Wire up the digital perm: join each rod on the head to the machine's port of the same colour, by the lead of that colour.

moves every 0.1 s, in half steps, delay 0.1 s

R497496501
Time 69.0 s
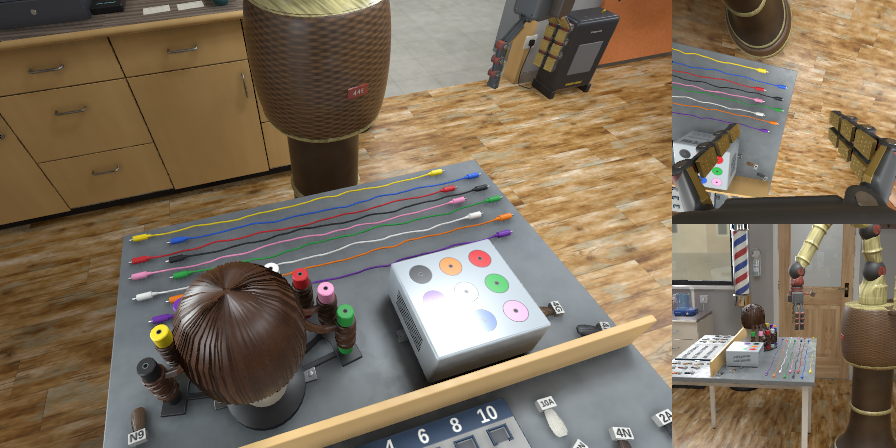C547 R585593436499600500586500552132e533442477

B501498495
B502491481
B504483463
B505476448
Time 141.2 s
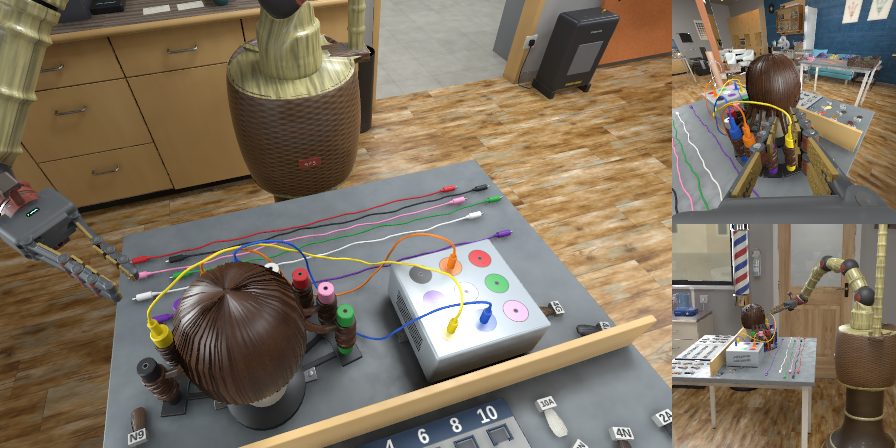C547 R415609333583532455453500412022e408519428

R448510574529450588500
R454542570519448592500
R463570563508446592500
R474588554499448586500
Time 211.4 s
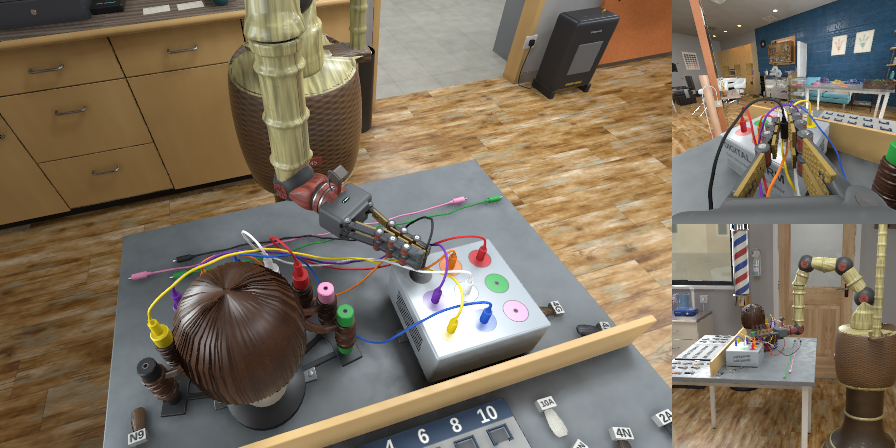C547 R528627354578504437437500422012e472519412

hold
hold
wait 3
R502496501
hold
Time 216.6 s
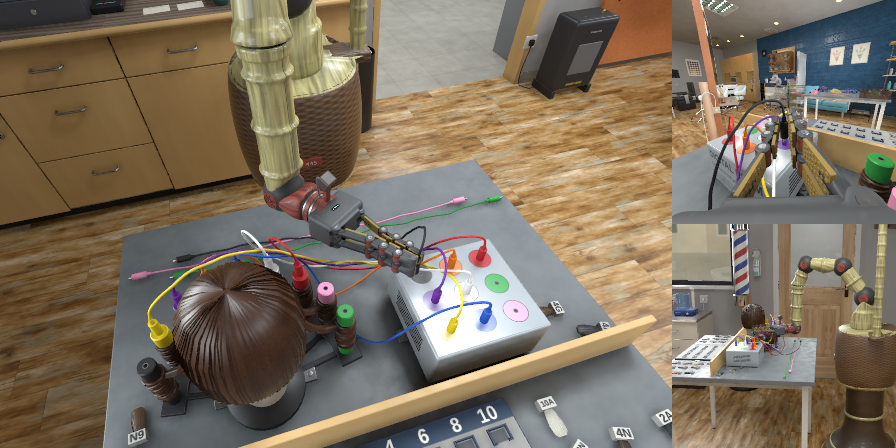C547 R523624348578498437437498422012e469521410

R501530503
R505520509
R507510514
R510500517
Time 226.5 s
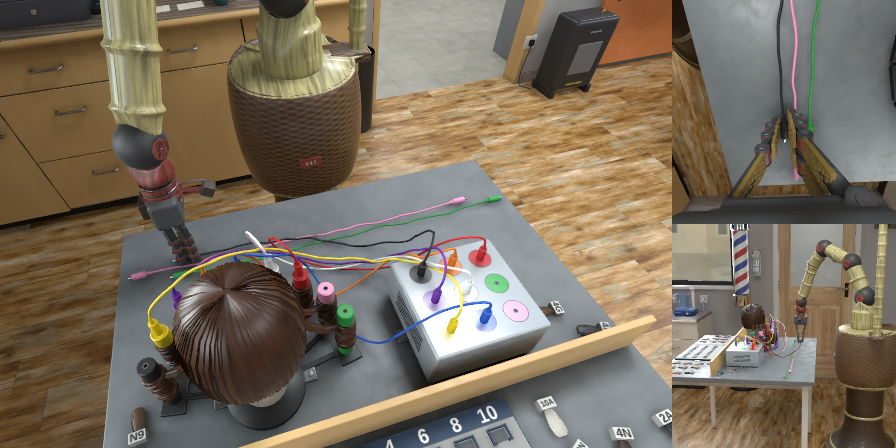C547 R415659381498600499528500404012e436497429

R502446501501506498500
R502418501502510494500
R500392496508520486500
R497376490512530477500
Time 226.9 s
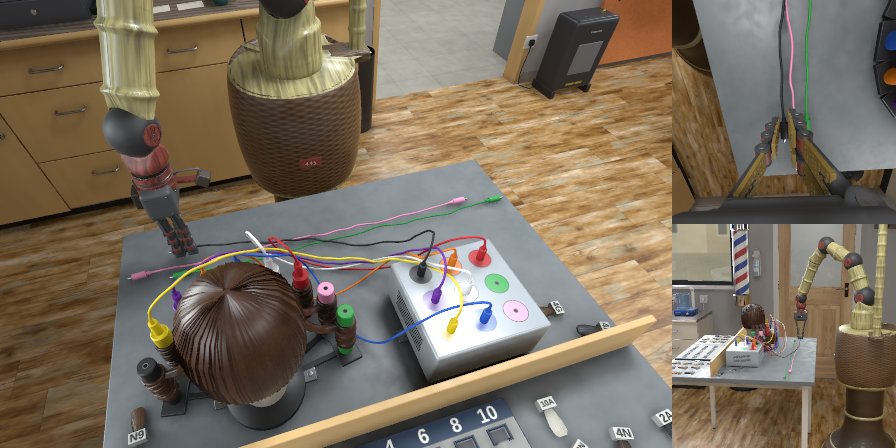C547 R415649381500600500524500403012e437491434

R495370474513540464500
R496376457512544455500
R497386434507546445500
R499400413502546436500
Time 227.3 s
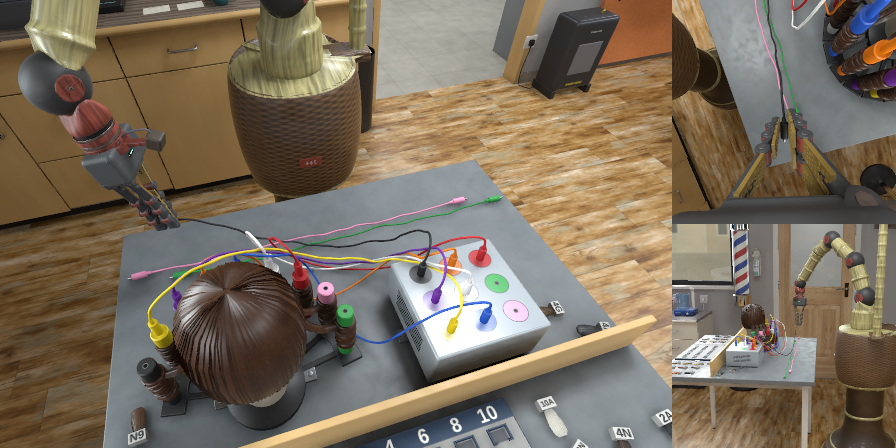C547 R414624376522597505499505400012e434484440

R499418396495542427500
R500436383487538421500
R502454373479534420500
R506468369472528421500
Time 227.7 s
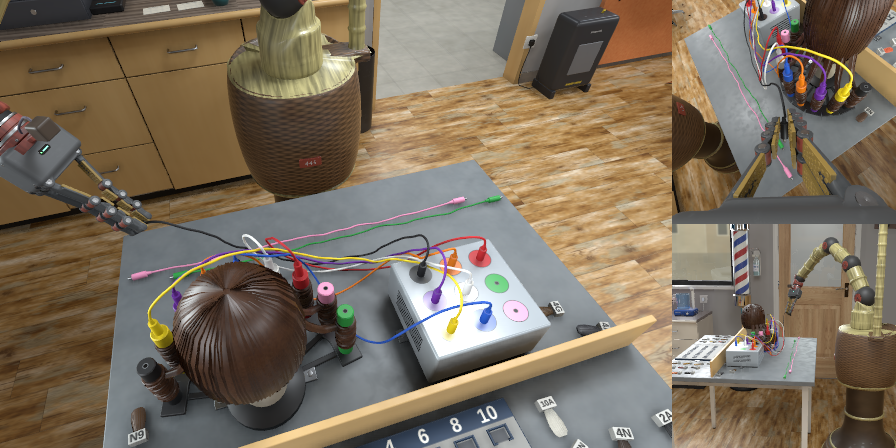C547 R414608355565576491473511404012e419495433

R511482368465522427500
R516498372462518435500
R523518386464514446500
R529532402470510457500
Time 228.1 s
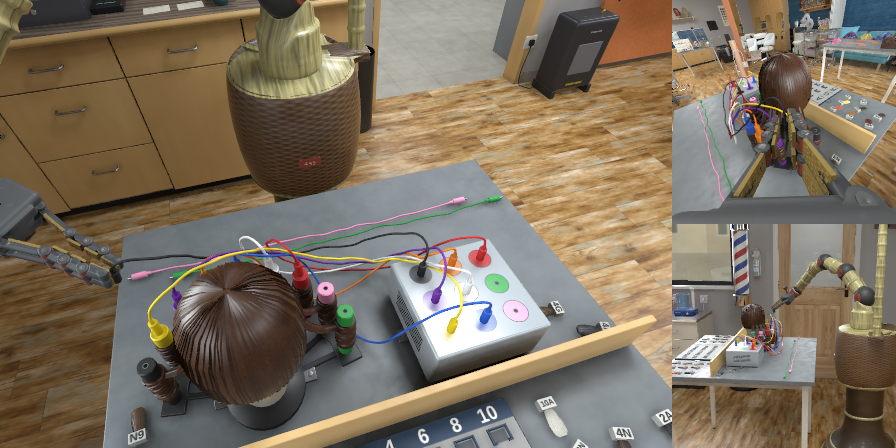C547 R415604327589531468464507407012e406523420

R533542429479508472500
R532548455487506484500
R525540476
R519530490
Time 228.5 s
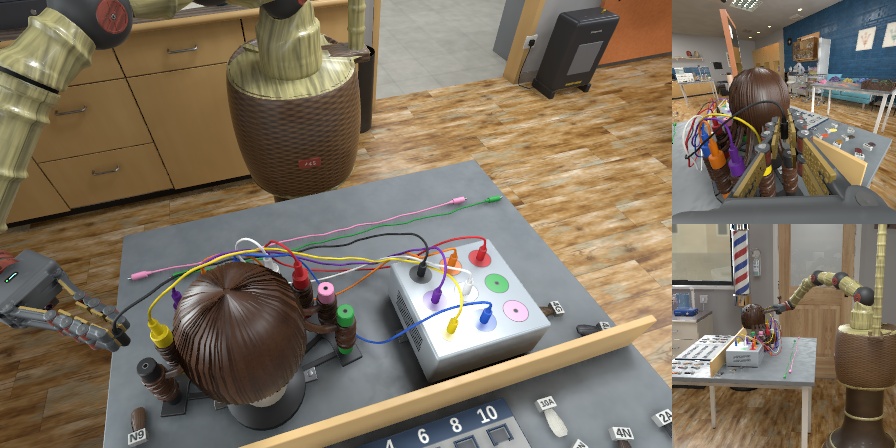C547 R421613311592506461461501408012e405548411

R512516496498502499500
R506508500
hold
hold
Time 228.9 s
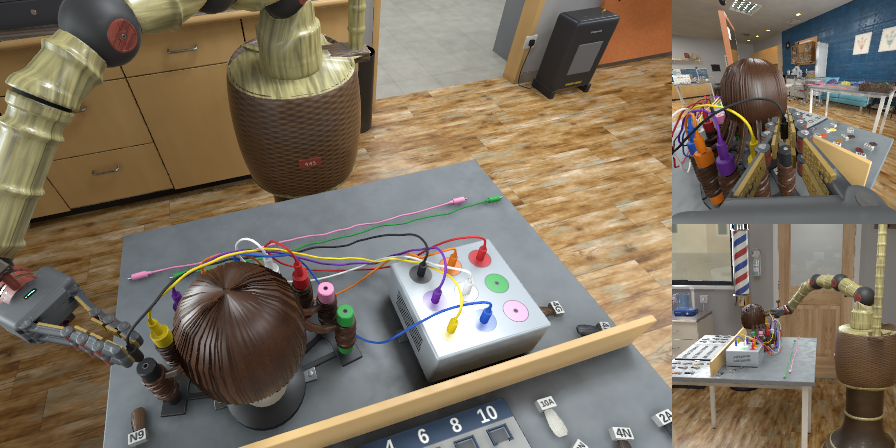C547 R423618309591504460460500408012e406553409

R503496503
hold
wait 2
R501500503
R501506503
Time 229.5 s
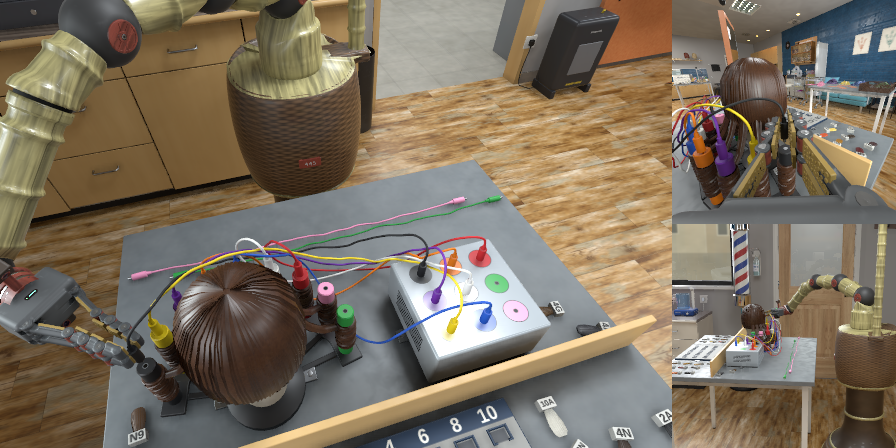C547 R423618309591504460460500409012e406553409

R501512503
R502514501
R502514501
R503514503
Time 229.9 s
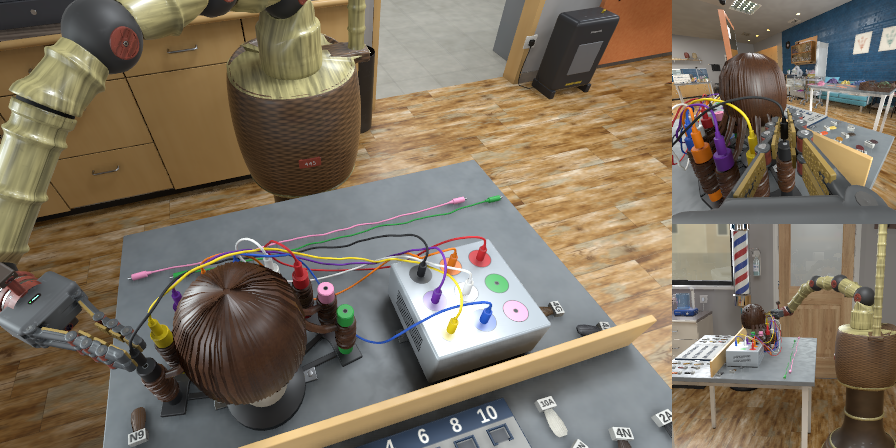C547 R423621309591504460460500408012e406556409

R501512503
R501516503
R501518503
R501518503
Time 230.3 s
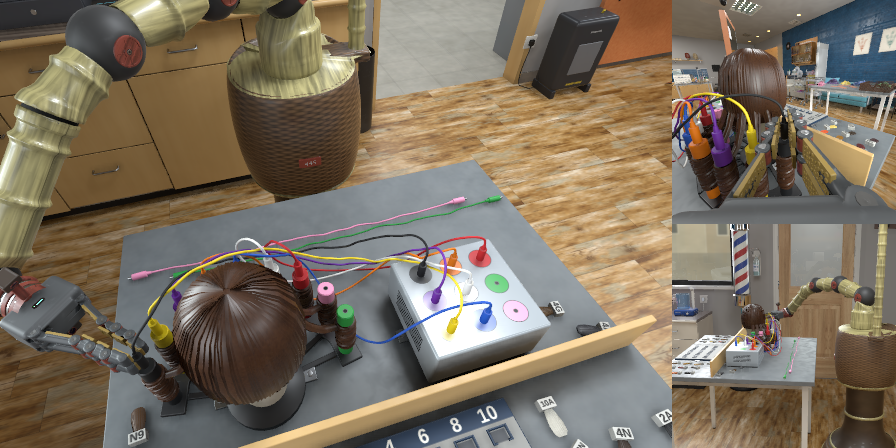C547 R423623309592503460460500408012e406559408

R503514503
hold
hold
R501506503
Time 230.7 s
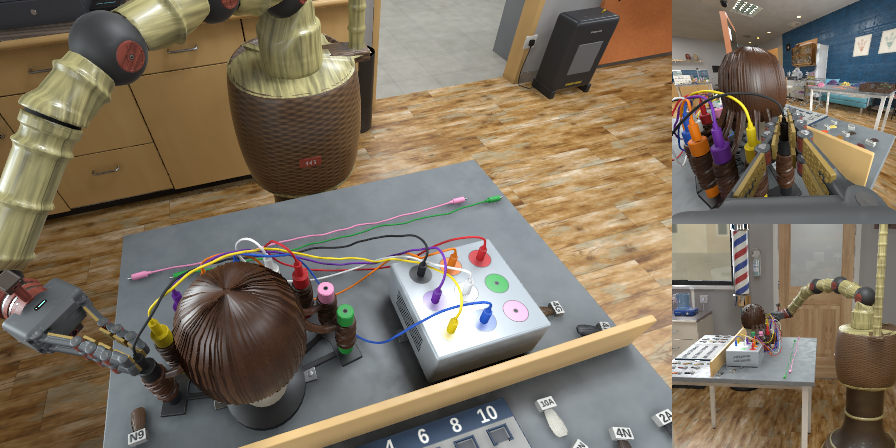C547 R423624309592502460460500408012e406561408

R501498503
R501496503
hold
R501496503
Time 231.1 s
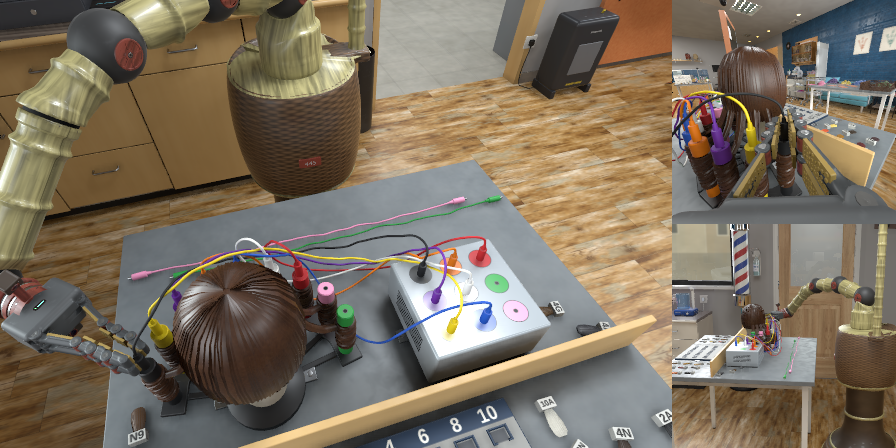C547 R423624309592503460460500408012e406559408

hold
hold
R501496503499500502510
hold
hold
